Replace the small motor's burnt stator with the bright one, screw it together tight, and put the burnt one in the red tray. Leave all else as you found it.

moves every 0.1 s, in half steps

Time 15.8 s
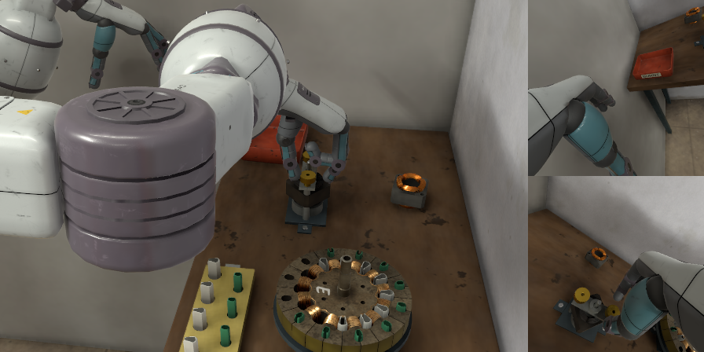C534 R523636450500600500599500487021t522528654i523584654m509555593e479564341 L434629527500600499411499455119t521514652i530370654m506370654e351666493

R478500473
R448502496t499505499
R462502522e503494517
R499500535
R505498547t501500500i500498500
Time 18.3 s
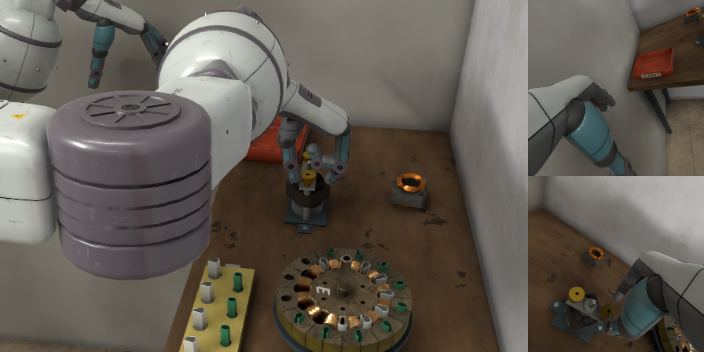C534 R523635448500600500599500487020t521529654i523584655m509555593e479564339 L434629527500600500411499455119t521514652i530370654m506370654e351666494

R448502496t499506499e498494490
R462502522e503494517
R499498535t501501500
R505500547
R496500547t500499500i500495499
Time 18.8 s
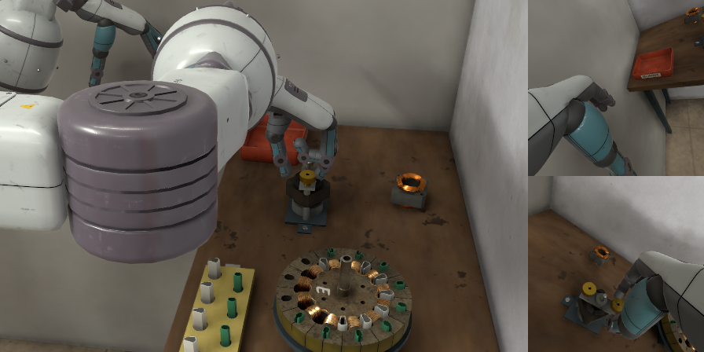C534 R518636454500600500599500487018t521533653i523587655m509555593e480564343 L434629527499600500411499455119t521514652i530370654m506370654e352666494

R522500527
R557500499i500495500
R539498477i500499500
R498502467i500501500
R476502476
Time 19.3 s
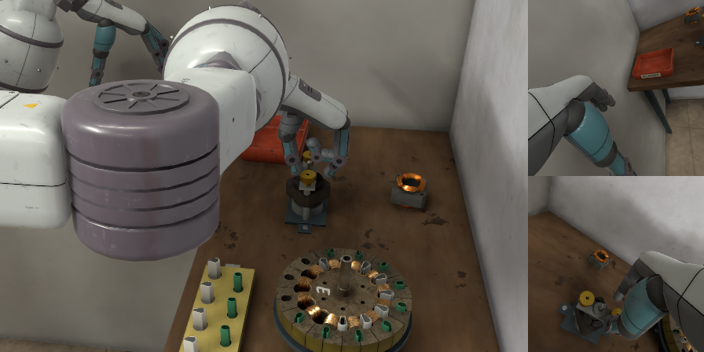C534 R523636453500600500599500487018t523531653i523583654m509555593e480564344 L434630527499600500411499455119t521514652i530370654m506370654e352666494

R479502488
hold
hold
hold
hold
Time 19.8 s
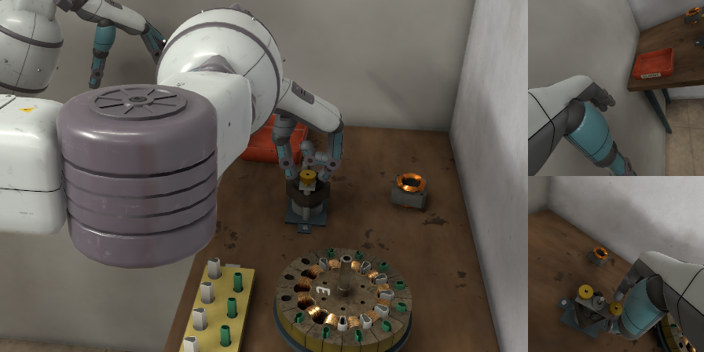C534 R521636452500600500599500487017t521532653i523584654m509555593e480564342 L434630527499600500411499455119t521514652i530370654m506370654e352666494

R493500501
R484500504
R479500521
R485500533
R520500525i500497500
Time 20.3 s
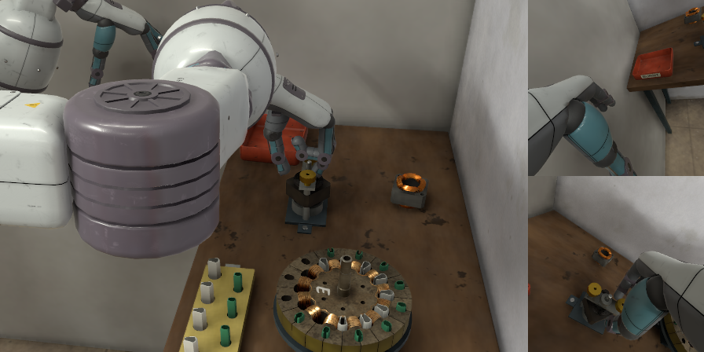C534 R518636456500600500599500487018t521532653i523586655m509555593e480564345 L434629527499600500411499455119t521514652i530370654m506370654e352666494

R554500502i500496500
R538498478i500499500
R500500463
R491498455
R502498455
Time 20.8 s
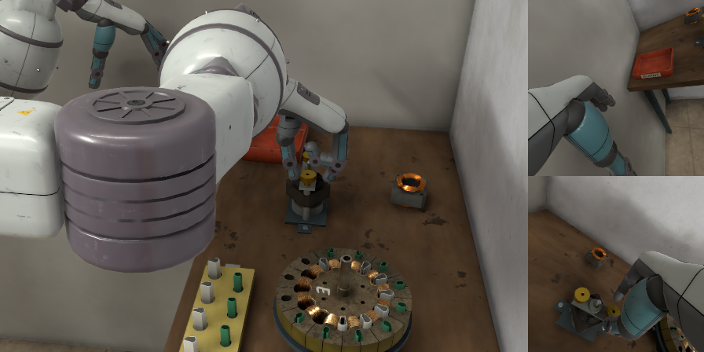C534 R523636451500600500599500487019t523529654i523584655m509555593e480564341 L434630527499600500411499455119t521514652i530370654m506370654e352666494

R478500473t498503499
R449502498t499505499
R463502523t500502500
R499498535e505494535
R503500545
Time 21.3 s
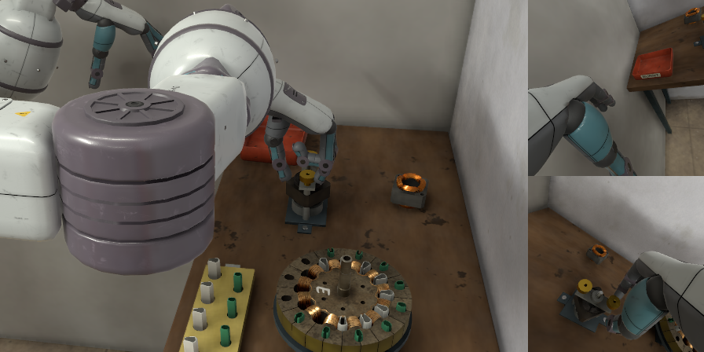C534 R518636452500600500599500486018t521533653i522588655m509555593e479564341 L434629527499600500411499455119t521514652i530370654m506370654e352666494

R498500545i501495499
R522502527i501494499
R554498499
R537498477i500499500
R501500465i500501500
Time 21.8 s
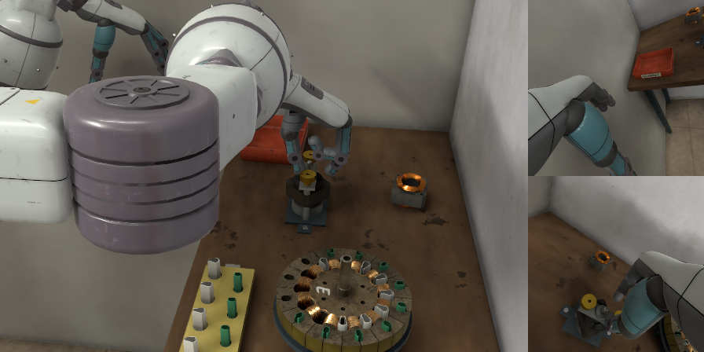C534 R524636454500600500599500487016t523532653i523583654m509555593e480564346 L434630527499600500411499455119t521514652i530370654m506370654e351666494

R492500456t499500500
R502500455
R478500473
R449500498t499505499
R463500523t500502499
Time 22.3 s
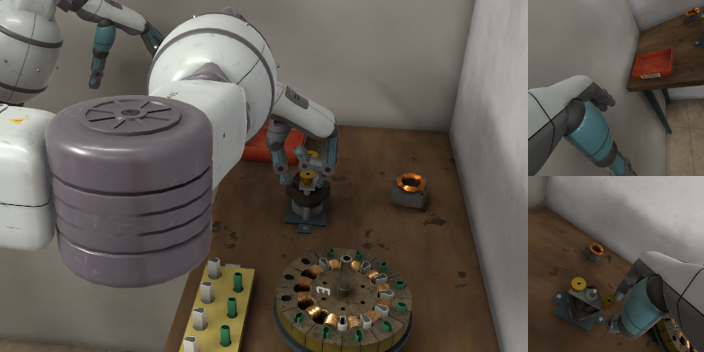C534 R517636448500600500599500487017t521532653i523585655m509555593e479564338 L435629526499600500411499455119t521514652i530370654m506370654e351666493

R499500535
R505500547t500499500i500497500
R498500545i500495500
R522500527i500494500
R554500499
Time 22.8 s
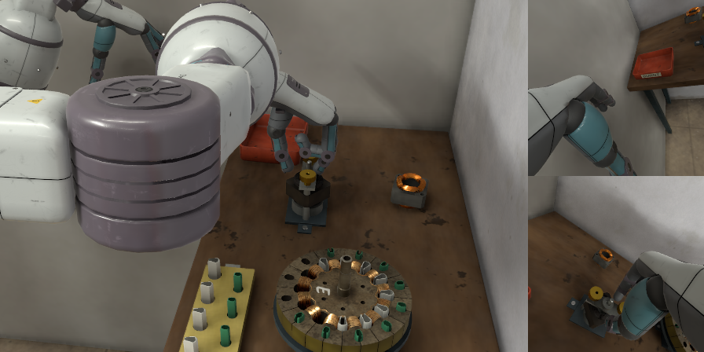C534 R519636457500600499599500487017t521532653i523584655m509555593e480564347 L434630527499600500411499455119t521514652i530370654m506370654e351666494

R537500477i500499499
R498500467i500501500
R476502476
R480502489t499501500
R489504500
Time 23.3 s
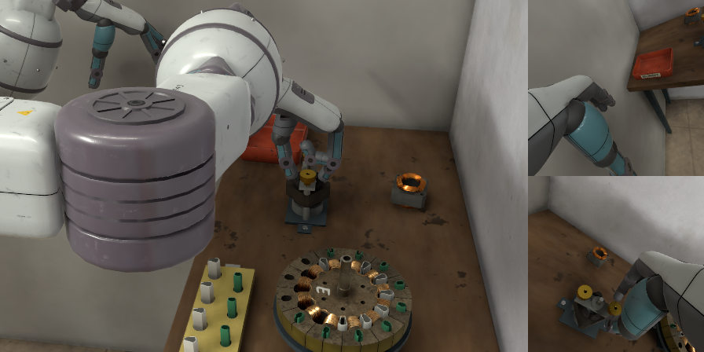C534 R521636452500600500599500487017t521531653i523583655m509555593e480565342 L434629527500600500411499455119t521514652i530370654m506370654e351666494

hold
hold
hold
R493496501
R487494504
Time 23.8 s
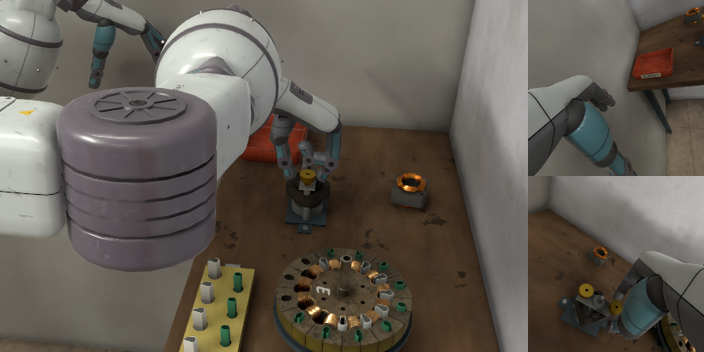C534 R520636452500600500599500487017t521532653i523584655m509555593e480565342 L434629527499600500411499455119t521514652i530370654m506370654e351666494

R485496519e502492513
R489500528e503494528
R519500521i500497499
R544500501
R532498481
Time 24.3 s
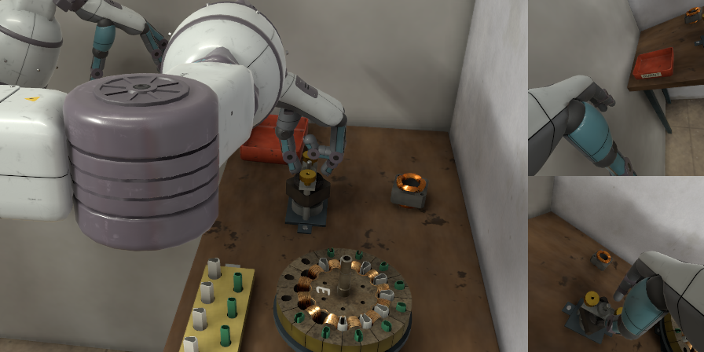C534 R522636456500600499599500487017t521532653i523583655m509555593e480564346 L434630527499600500411499455119t521514652i530370654m506370654e351666494

R501500467
R494500460
R500500460
R480500478t498503499i500501500
R458500498
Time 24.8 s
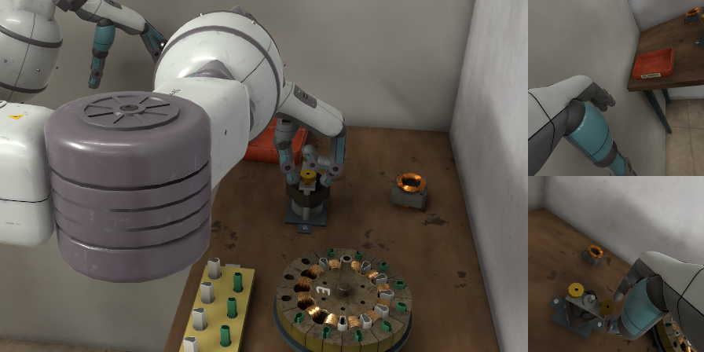C534 R520635448500600500599500487017t521532653i523584655m509555593e479564338 L434629527500600500411499455119t521514652i530370654m506370654e351666494

R469500520
R502500530
R517502522i500498500
R516504510i500496500
R511504500t500499501i500497500
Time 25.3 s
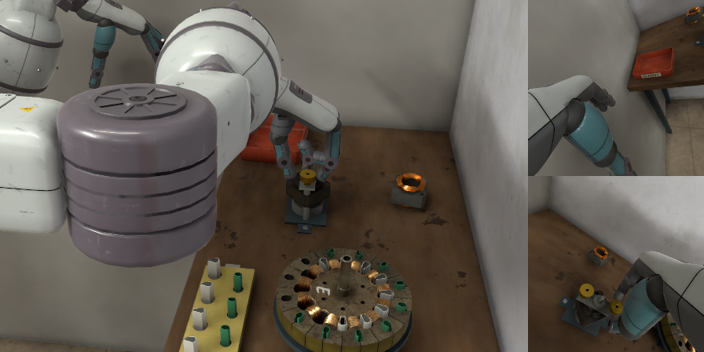C534 R520636452500600499599500487016t521533653i523584655m509555593e480564342 L434630527499600500411499455119t521514652i530370654m506370654e351666494

Ri500499500
hold
hold
R493498501
R487496504
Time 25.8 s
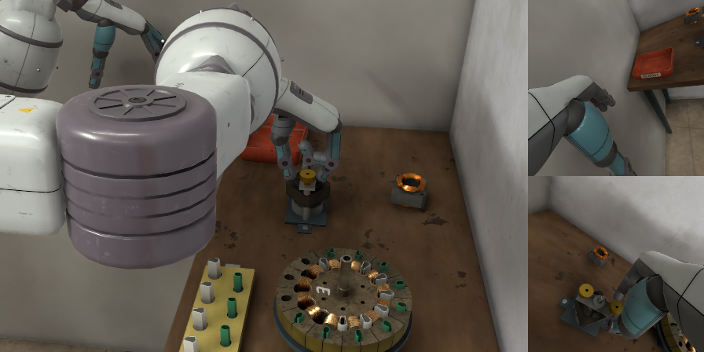C534 R520636452500600500599500487017t521532654i523584655m509555593e480564342 L434630527499600500411499455119t521514652i530370654m506370654e351666494

R485496516
R490498527
R516500521
R540500502
R529500481
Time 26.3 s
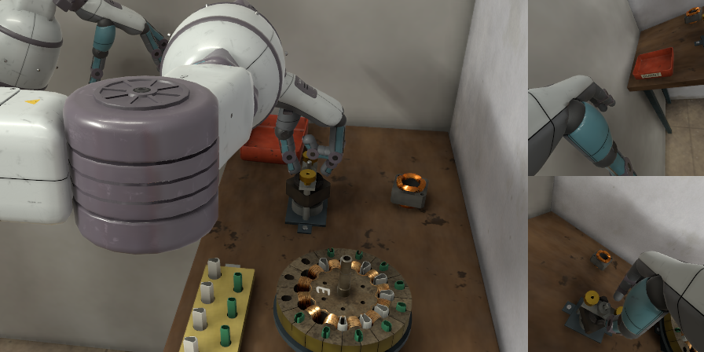C534 R522635456500600499599500487017t521532654i523584655m509555593e480564346 L434630527499600500411499455119t521514652i530370654m506370654e351666494

R501500473
R484502479
R483502492t500502499
R490504502
hold
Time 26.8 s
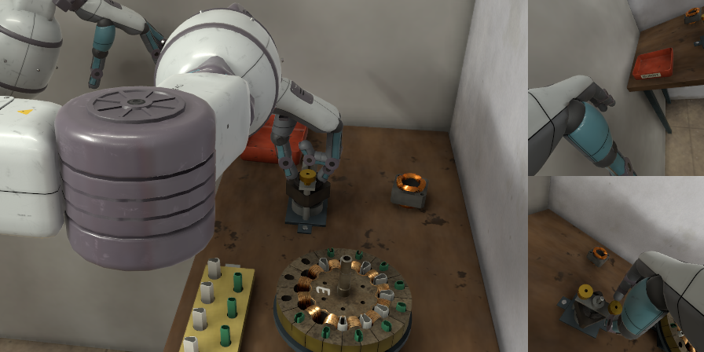C534 R520636452500600500599500487016t522533653i523584655m509555593e480564342 L434629527500600500411499455119t521514652i530370654m506370654e351666494

hold
Rt500499500
R497498500
R493496501
R487496504
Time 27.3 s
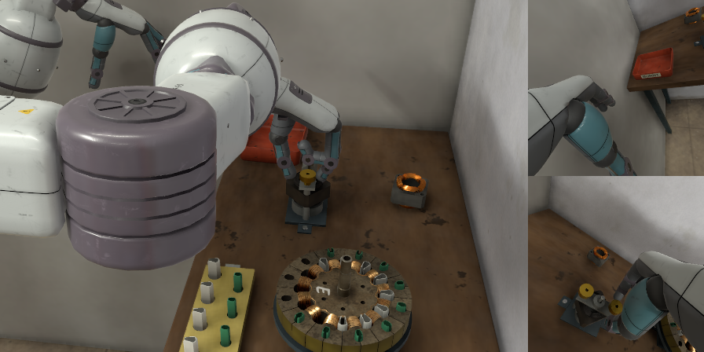C534 R520636452500600500599500487017t521532653i523584655m509555593e480564342 L434629527499600500411499455119t521514652i530370654m506370654e351666494

R486496517
R490498527
R517500520
R541500501i501497499
R529500481
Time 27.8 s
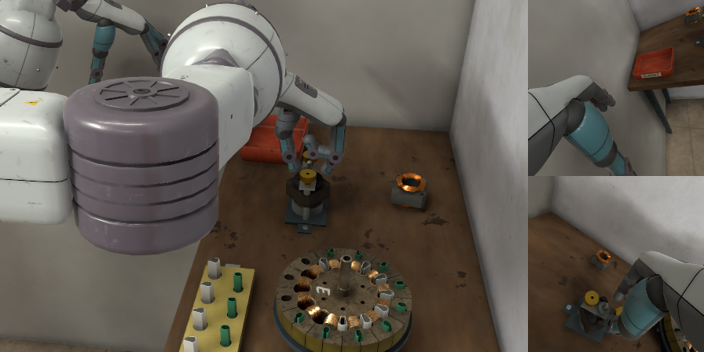C534 R523635455500600499599500487017t521532653i523583655m509555593e480564346 L434630527500600500411499455119t521514652i530370654m506370654e351666494

R500500472
R484502479e498494479
R483502492t499501500
R490502502i499501500
hold
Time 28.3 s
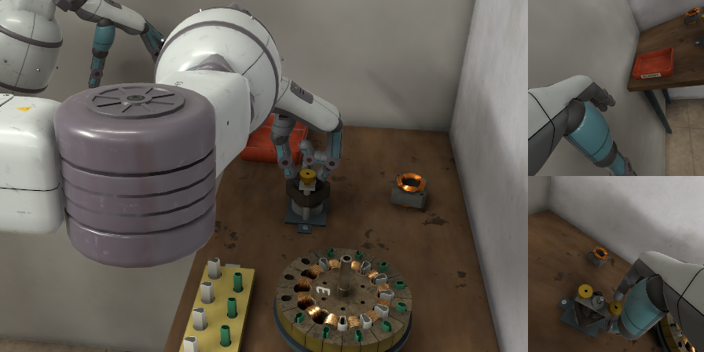C534 R520636452500600500599500487017t522532653i523583654m509555593e480564342 L434629527500600500411499455119t521514652i530370654m506370654e352666494

hold
hold
R500500500500544500500
R499498501500590500500
R497500506499612499500e504504616
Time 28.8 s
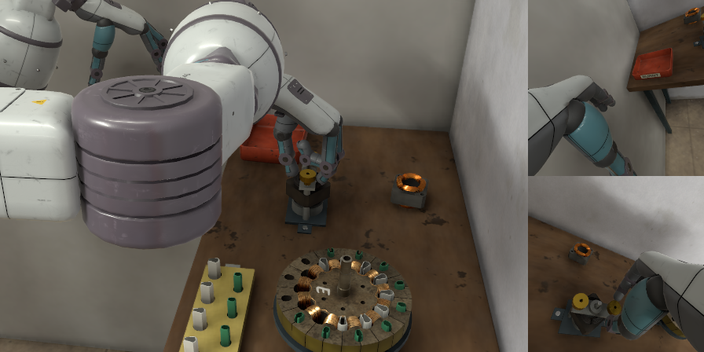C534 R520636451500600501591501459017t521532653i523584654m509555593e480566350 L434629526499600500411499455119t521514652i530370654m506370654e352666494

R499500504497608500500e500468612
R500496500496570499500e498462579
hold
R500498497499506499500
Rt500502500
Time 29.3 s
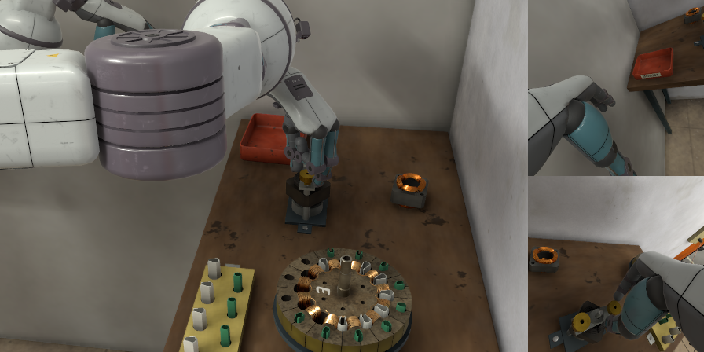C534 R520635452501600500559500419017t521532653i523584654m509555593e480561365 L434629527499600500411499455119t521514652i530370654m506370654e352666494

Rt500505500i500497500
hold
Rt500504500
Rt500504500i500499500
Rt500504500i500501500
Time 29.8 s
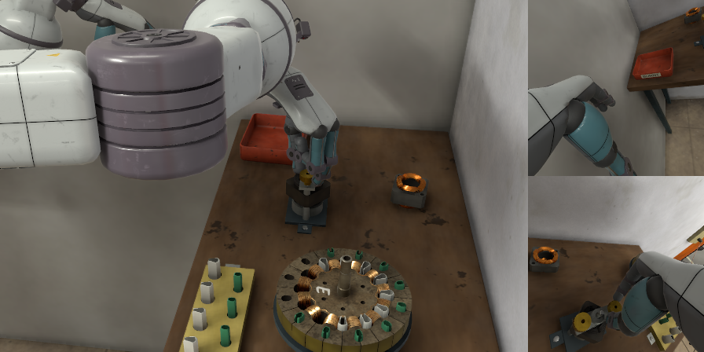C534 R520636452501600500559500419010t522538653i523582655m509555593e480561365 L434629527499600500411499455119t521514652i530370654m506370654e352666494

Rt500501500
R500500500t500503499i501496499m500500499
Rt500506498i501492499m500499496
Rt500505498i501494499
R500500500500494500500m500500496e500486497
R500500500500460500500t500506499i500495499m500500496e501458473
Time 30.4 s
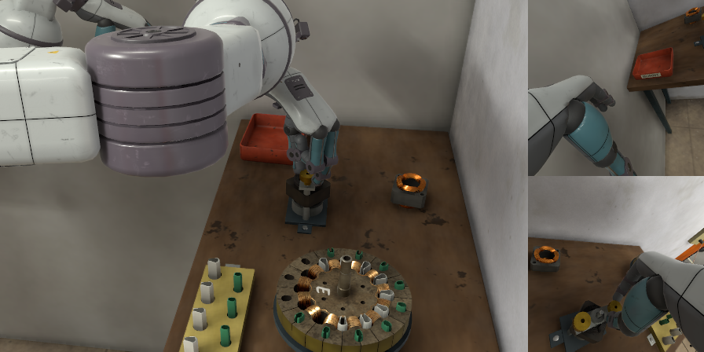C534 R520636452501600500562500421008t522539653i523581654m509554588e480560365 L434630527499600500411499455119t521514652i530370654m506370654e352666494

R500498500501422501500m500500496
R500498497500402503500t501507499i501493499m500500496
R500500497501400501500t501508498i501492498m500500496
R501502499501400501500t501510497i501491497m500500496
R501500499501398501500t501511497i501490497m500500496
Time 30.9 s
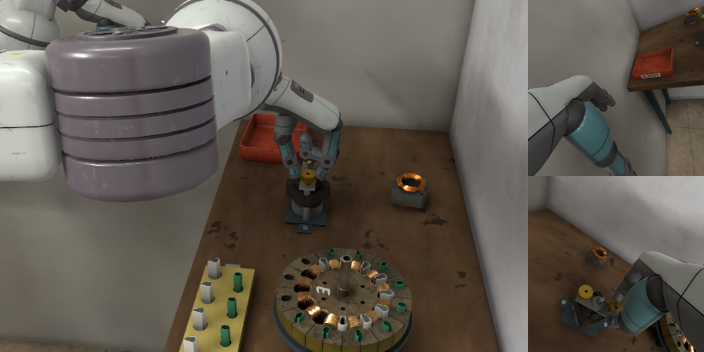C534 R520636452500600498600500495007t521539653i523579654m509554582e480552346 L434629527500600499411499455119t521514652i530370654m506370654e352666494

R501500499503398503500t502512496i502489497
R500500497504400501500t502513496i502489497m500501498
R501500499504406501500m500501498
R501500499504414501500e487496448
R503498500504436501500
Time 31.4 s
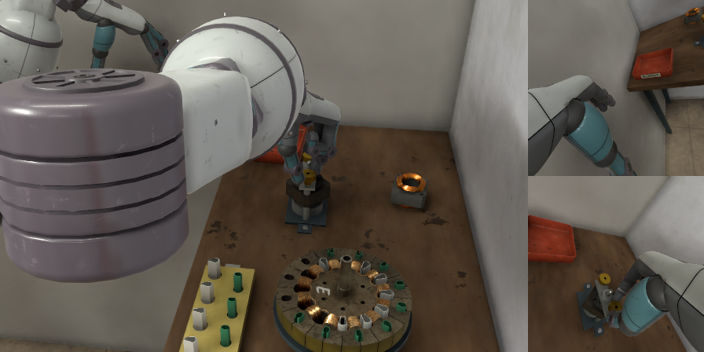C534 R520635452501600498571500570007t521540653i524580654m509555578e476552326 L434629527500600500411499455119t521514652i530370654m506370654e352666494

R503496500504468501500
R503496500
R501492501
R501492501
hold
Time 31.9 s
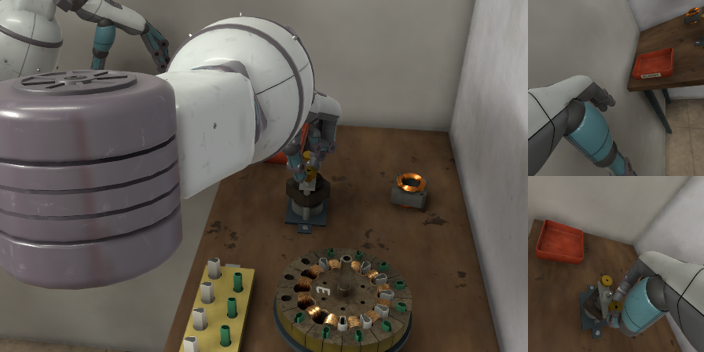C534 R520634452500600500566500575007t521540652i524580654m509555578e476552324 L434629527499600500411499455119t521514652i530370654m506370654e351666494

hold
hold
R500488500500502500500
R500472500500508500500
R499452493500520500500
R497446483500530500500
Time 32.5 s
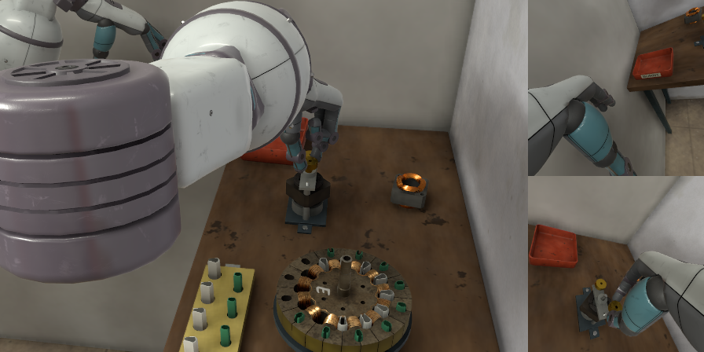C534 R520628451500600500573500569007t521540652i524580654m509555578e475550323 L434630527499600500411499455119t521514652i530370654m506370654e351666494

R495462459500536500500
R492490436500540500500
R491520429499540501500t503512497i501488497
R492534436497540500500
R495550453497540500500e498516490
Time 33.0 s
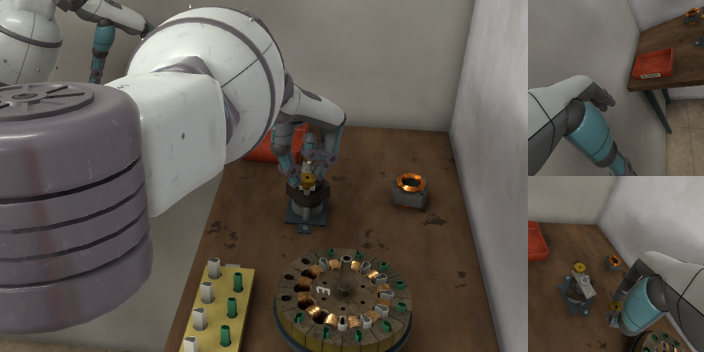C534 R519627437500600500590500543007t522540653i523580654m509555578e472550315 L434629526500600500411499455119t521514652i530370654m506370654e351666494

R495564468499540499500e504522507
R497578483499538499500e512528525
R499586493497538500500
R499582499497536500500
R499570501499530499500
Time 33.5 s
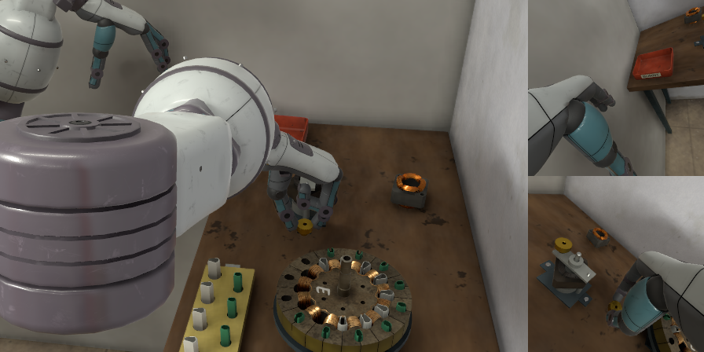C534 R518646433500600500600500510007t523540653i523580654m509555578e475557321 L434629527499600500411499455119t521514652i530370654m506370654e352666494

R499552501500520500500
R500532500500510500500t501510498i501490498
R500520500t501505499i501494499
R497516500t501504499i501496499
Rm500500501
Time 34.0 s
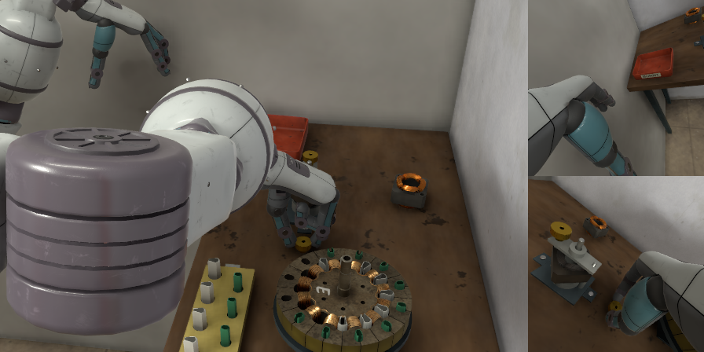C534 R518655433500600500600500500008t523539653i523580655m509555578e476562325 L434629527499600500411499455119t521514652i530370654m506370654e352666494

R500504500i500496499
Rt501506498i500494498
Rt501505499i500495499
hold
Rt500502500i500499500
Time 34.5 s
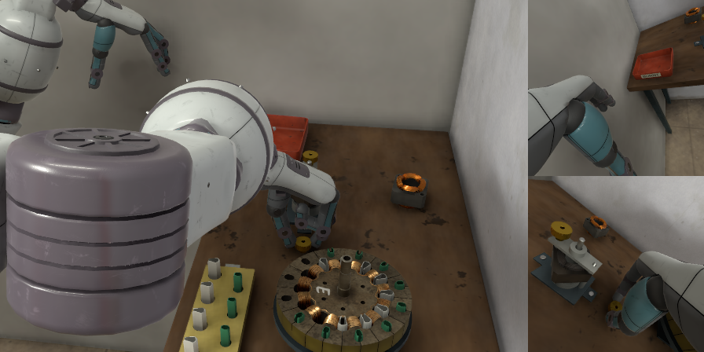C534 R518655433500600500600500500008t523539653i523580654m509555579e476562325 L434629527499600500411499455119t521514652i530370654m506370654e352666494

Rt500499500i500501500
hold
Rt500499500i500501500
Rt500499500i500501500
Rt500498500i499503500
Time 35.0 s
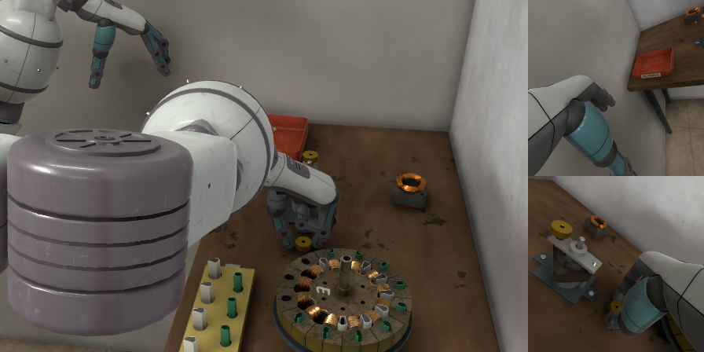C534 R518656433500600500600500500011t522538653i523582655m509555579e476563325 L434630527499600500411499455119t521514652i530370654m506370654e352666494

hold
Rt500496500i500501500m500499503
Rm500500507
R500498500t499497500m500498509
R500488500m500499509
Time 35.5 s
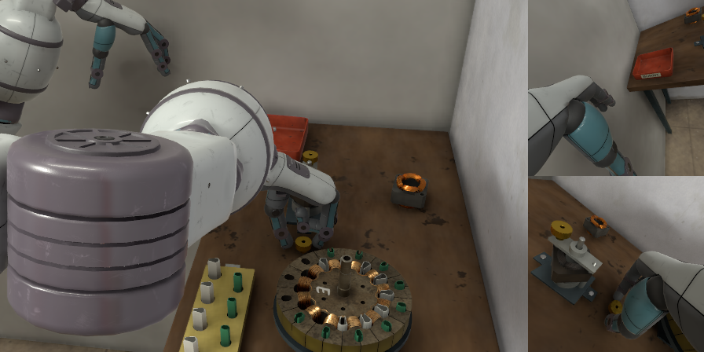C534 R518656433500600500600500500015t522534653i523584655m509554586e476562325 L434629527499600500411499455119t521514652i530370654m506370654e352666494

R500474500500502500500t500497500i500501500m499500506
R500454500500508500500t500498500m499500503e500474503
R500436503500518500500t500498500m500501502
R501416507500526500500
R500410511500534500500
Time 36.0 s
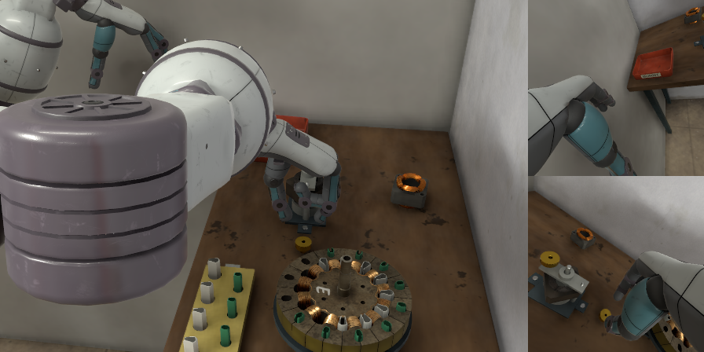C534 R518640433500600501599500487018t521531653i523585655m509554592e476557326 L434630527499600500411499455119t521514652i530370654m506370654e351666494

R504412521499536499500m500500501
R505424532497538500500
R506440548497538500500e514470586
R508454561499538501500
R509468573499536501500
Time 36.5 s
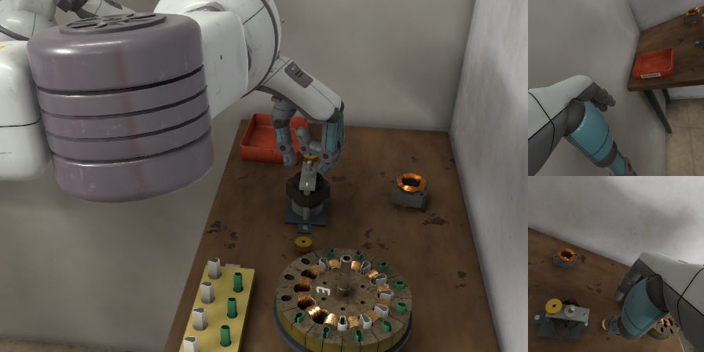C534 R519624444500600501589501455018t521531653i523585655m509554593e479549342 L434630527499600500411499455119t521514652i530370654m506370654e352666494

R511480583497536500500
R512498593499536499500
R514512597499536499500
R509532579499534499500e490518619
R505548552499532499500e487508593
